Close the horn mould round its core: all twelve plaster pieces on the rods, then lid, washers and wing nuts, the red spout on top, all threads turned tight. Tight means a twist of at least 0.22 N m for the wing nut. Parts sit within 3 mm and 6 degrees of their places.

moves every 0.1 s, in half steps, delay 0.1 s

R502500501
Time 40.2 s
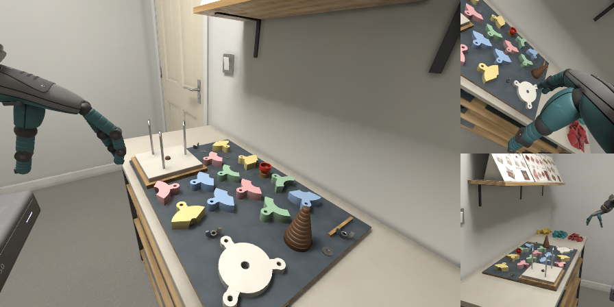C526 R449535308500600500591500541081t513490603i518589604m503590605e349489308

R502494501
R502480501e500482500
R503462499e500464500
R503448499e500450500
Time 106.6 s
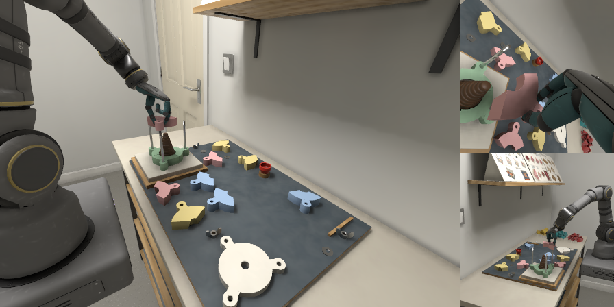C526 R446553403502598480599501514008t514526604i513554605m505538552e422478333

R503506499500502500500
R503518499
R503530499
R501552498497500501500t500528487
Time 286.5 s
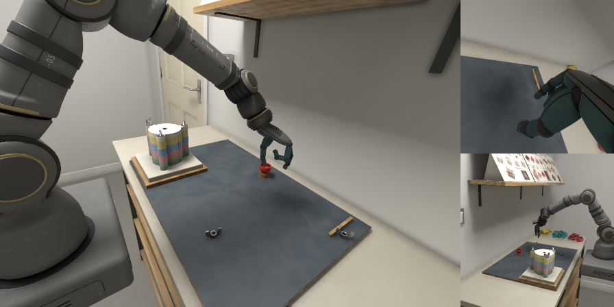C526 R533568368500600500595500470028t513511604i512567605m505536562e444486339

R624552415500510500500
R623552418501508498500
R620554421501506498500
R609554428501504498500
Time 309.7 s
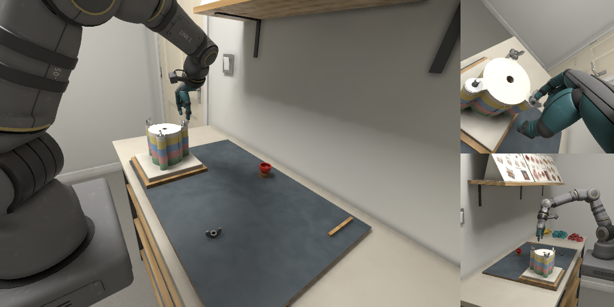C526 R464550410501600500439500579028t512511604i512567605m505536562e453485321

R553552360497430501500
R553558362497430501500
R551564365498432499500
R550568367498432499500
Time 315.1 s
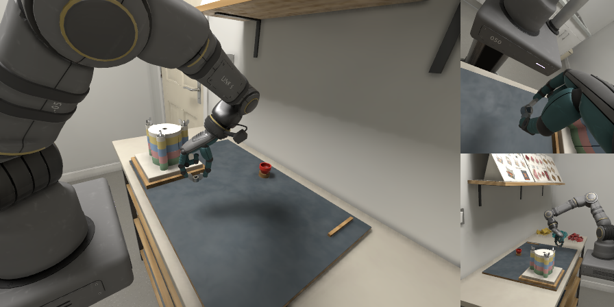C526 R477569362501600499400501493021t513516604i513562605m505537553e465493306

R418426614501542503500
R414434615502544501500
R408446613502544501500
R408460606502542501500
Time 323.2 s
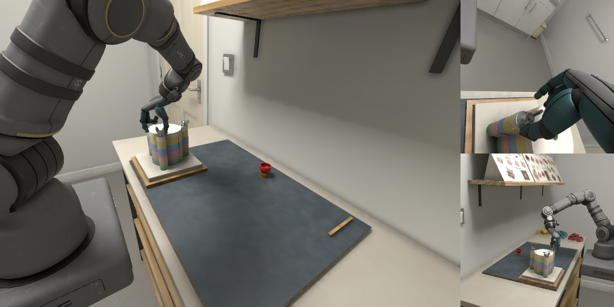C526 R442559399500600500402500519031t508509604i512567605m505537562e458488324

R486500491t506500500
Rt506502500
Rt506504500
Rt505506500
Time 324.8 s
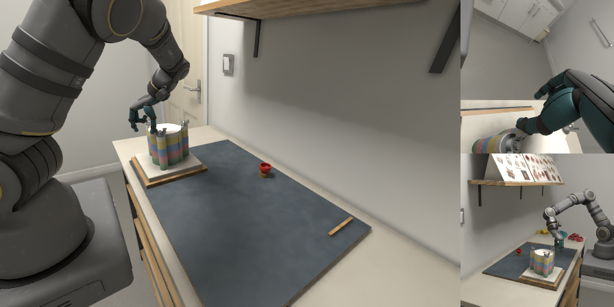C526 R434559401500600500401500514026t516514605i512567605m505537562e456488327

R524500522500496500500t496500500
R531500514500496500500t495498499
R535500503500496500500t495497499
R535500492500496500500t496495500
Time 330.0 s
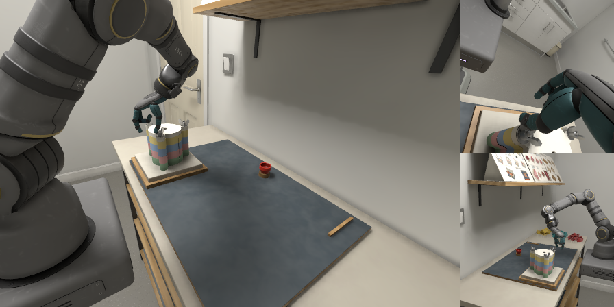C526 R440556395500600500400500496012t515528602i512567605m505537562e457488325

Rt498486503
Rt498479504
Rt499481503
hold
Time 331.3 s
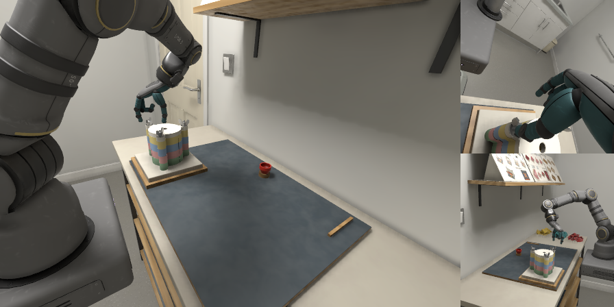C526 R444548396500600500400500504037t513506604i512573605m505537562e456487323

R625510515500564500500
R633524516500570500500
R637532518500570500500
R637540518500572500500
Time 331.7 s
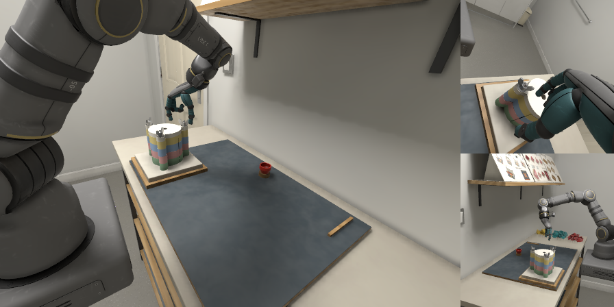C526 R466549399500600500409500542037t513505604i512573605m505537562e459489321

R637546518501570498500
R635554517501572498500
R635558517501570498500
R635562517501570498500
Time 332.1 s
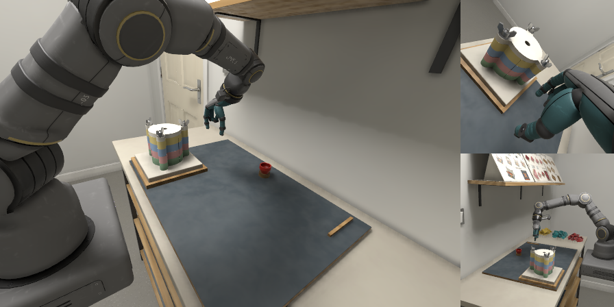C526 R491558403499600500437500577037t513505604i512573605m505537562e466495322

R632564518501570498500
R628568519501568498500
R622570516501566498500
R606566515501556498500
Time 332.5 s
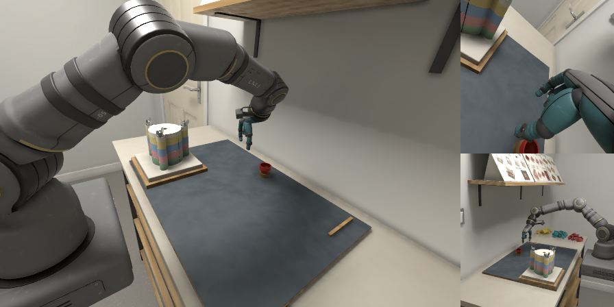C526 R512568405499600500471500596037t513505604i512573605m505537562e473504326

R585560513501544496500
R557548509501530496500
R530534505501518498500
R512518502
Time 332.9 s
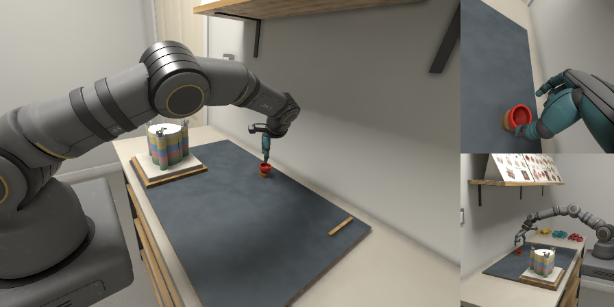C526 R532581408499600500506500600037t513505604i512573605m505537562e477514332

hold
R500502500
hold
hold
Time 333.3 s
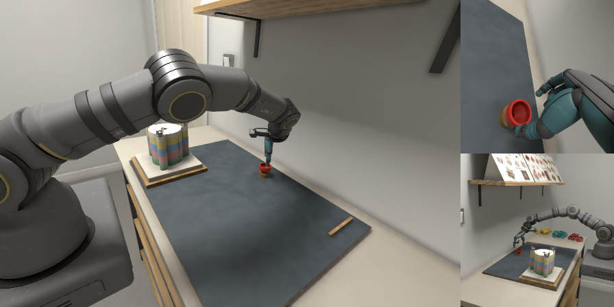C526 R534583408500600500510500600037t513505604i512573605m505537562e477515332

hold
R500504500
R498512499
R498524499
R498530499
R498528499
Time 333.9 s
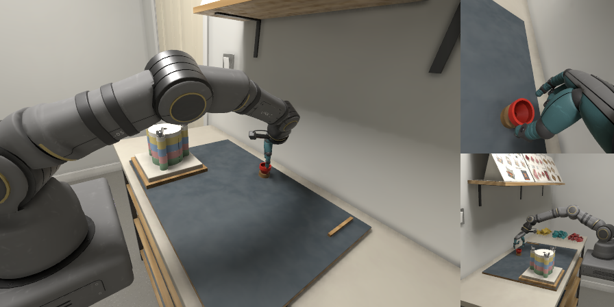C526 R533585408500600500510500600037t513505604i512573605m505537562e478516332

R498522499498500499500
hold
R500504500
hold
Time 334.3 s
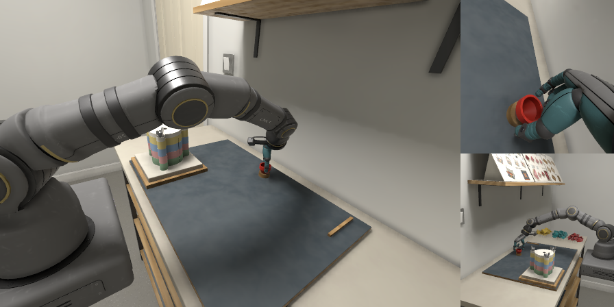C526 R533590408500600500510501600037t513505604i512573605m505537562e478518333

hold
R501500498t500506500i500495500
R501502498
Rt500506500i500495500
R499502497t500504500i500495500
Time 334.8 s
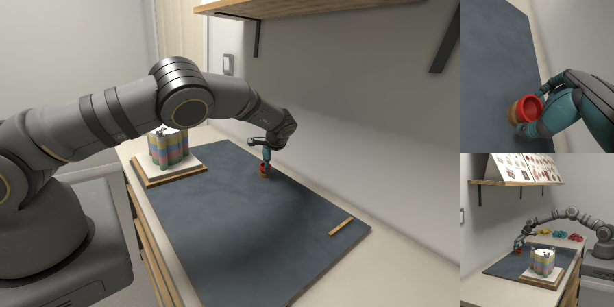C526 R533590408500600499510501600032t513509604i512570605m505537562e478518333

Rt500503500i500495500
Rt500503500i500495500
Rt500504500i500495500
Rt500502500i500497500
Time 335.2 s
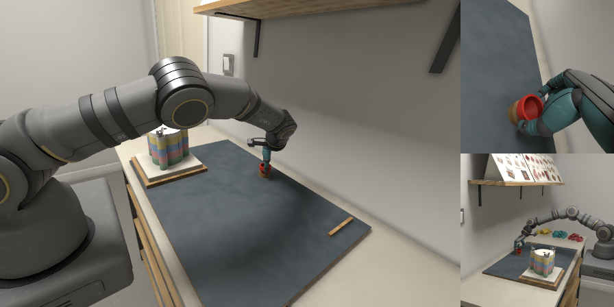C526 R533591408500600499510501600026t513513604i512565605m505537562e478518333

Rt500509499i501491499m500500498
R500498500t501515497i502485497m500500497
R500488500t501516497i502484496
R497474501t501517497i502482496m500500497
R489446500
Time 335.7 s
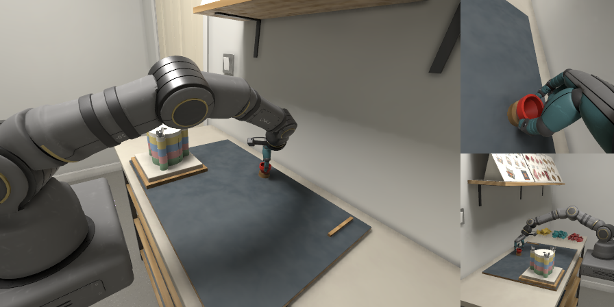C526 R533590408500600499510501600023t513514604i513563605m505537559e478518333

R478420502500502500500m500500497
R463390503500504500500t501518496
R449372504500506500500
R438364506500506500500m500500498
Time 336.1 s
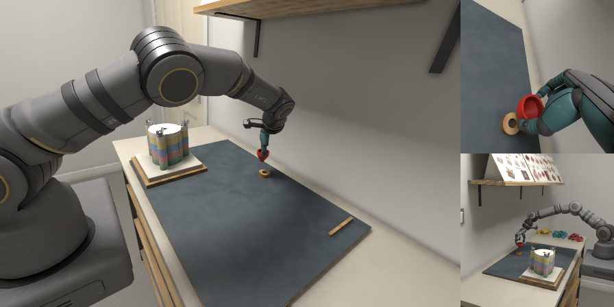C526 R528574409500600500512500599023t513514604i513563605m505537556e474509331

R429366507500506500500
R415378510502506501500
R400396511499508502500t501517497m500501498
R382424517499510502500
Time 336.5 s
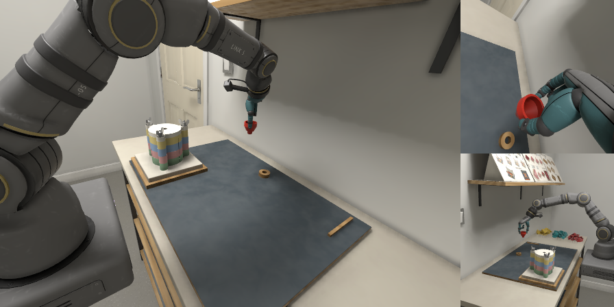C526 R514550410501600500516500599023t513515604i513563605m505537554e462492328

R370450528499510502500
R361474539499508502500
R358490547499508502500
R356502546500508500500
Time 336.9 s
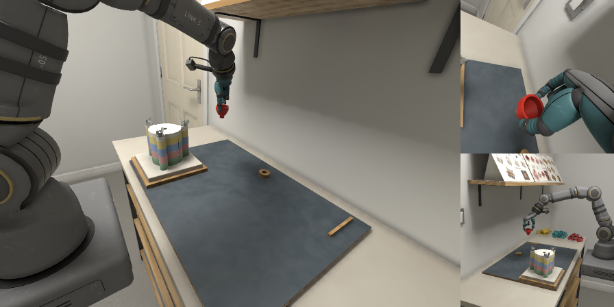C526 R490542416500600500522500598023t513514604i513563605m505538553e445482326

R357508538500506500500
R356516518
R361522499499502502500
R380530484
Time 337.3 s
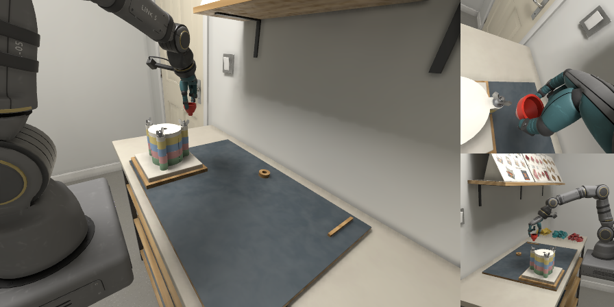C526 R463544422500600500526500597023t513514604i513563605m505538553e432478326

R404534476499502502500
R439536479
R465532485
R487524495
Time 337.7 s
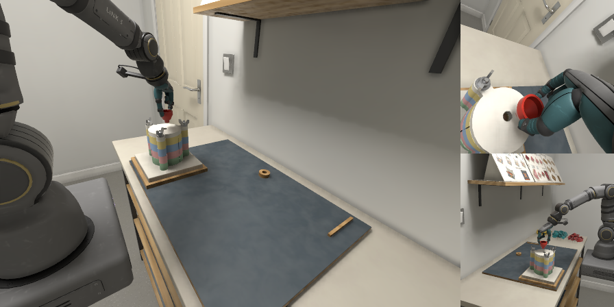C526 R446550419500600500527500596023t513514604i513563605m505538553e423476322

R496516499
hold
hold
hold
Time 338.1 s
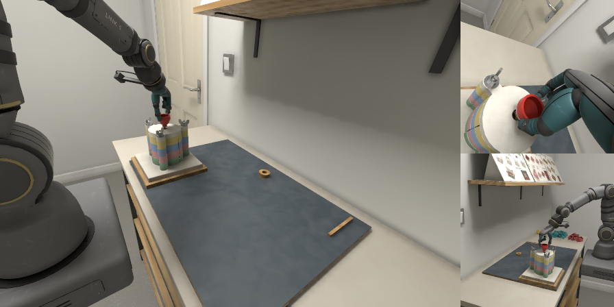C526 R445553418500600500527501596023t513514604i513563605m505538553e423476322

hold
hold
hold
R505498498
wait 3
R500502500
R500506500
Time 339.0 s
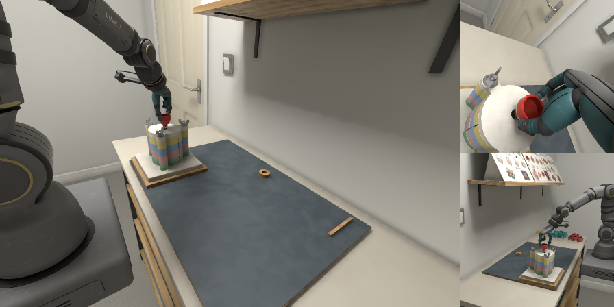C526 R445553418500600500527501596023t513514604i513563605m505538553e423476322

R500510500
R501514498
R501516498
R501518498
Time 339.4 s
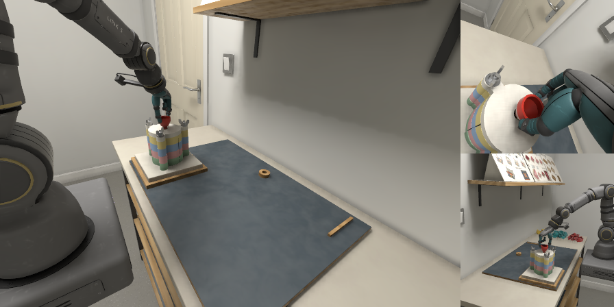C526 R445555418500600500526501596023t513514604i513563605m505538553e424476323

R501514498
R503510499
hold
hold
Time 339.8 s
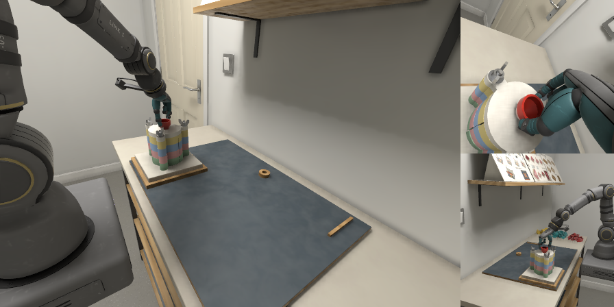C526 R445557418500600500527501596023t513514604i513563605m505538553e425476323

hold
Rt501509499i501491499
Rt500499500i500499500
Ri500501500
Rt500499500i500501500
Rt500498500i500502500
Rt500497500i500502500
Rt500492500i500509500m500499503
Ri500508500m500500505
Rt500496500m500500505
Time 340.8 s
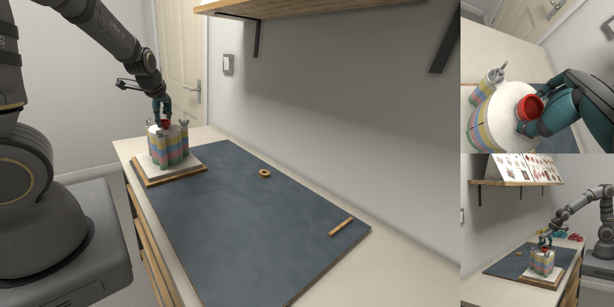C526 R445558418500600499527501596031t513509605i513568606m505538553e425476323

Rm500500505
R500492500m500499504
R500480500m500499504
R503454499
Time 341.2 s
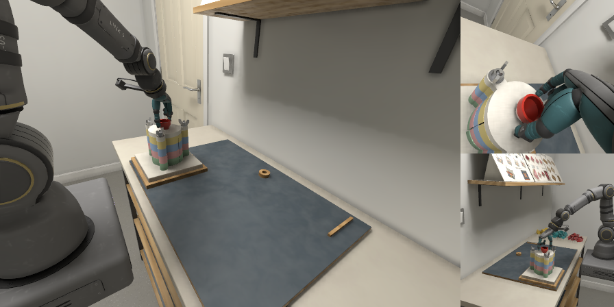C526 R445557418500600499527501596038t513505605i513574606m505537560e425476323

R503426499
R503404499
R503396499
R503408499
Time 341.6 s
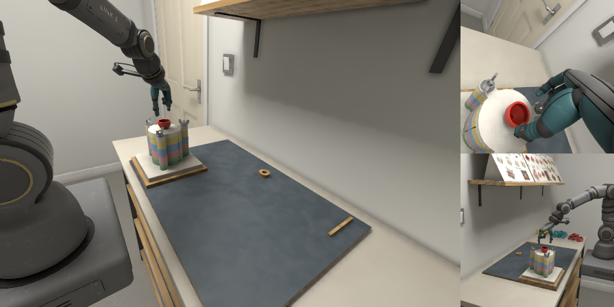C526 R445546418500600500527500596037t513505605i513574606m505536562e421476320

R503432499
R502460501
R502480501
hold
